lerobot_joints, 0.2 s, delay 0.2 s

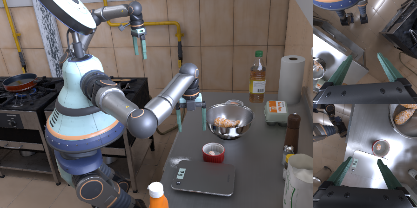R joints 68 94 -54 122 -82 101 -28, 307 -407 165, 1 0 -100, 85 -53 1, 80. L joints 131 33 -99 99 -54 98 -114, 376 128 313, 0 0 -100, 0 100 0, 80. Torso joints 346. Camera -263 -1259 799, 40 80 -45, 87 -49 -9
{"right_j1.pos": 67.9, "right_j2.pos": 93.6, "right_j3.pos": -53.9, "right_j4.pos": 121.8, "right_j5.pos": -81.5, "right_j6.pos": 100.7, "right_j7.pos": -28.3, "right_grip.pos": 99, "left_j1.pos": 130.6, "left_j2.pos": 33.3, "left_j3.pos": -98.7, "left_j4.pos": 99.3, "left_j5.pos": -54.5, "left_j6.pos": 98.5, "left_j7.pos": -114.0, "left_grip.pos": 100, "t1.pos": 346.4}

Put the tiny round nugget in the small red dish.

{"done": true}
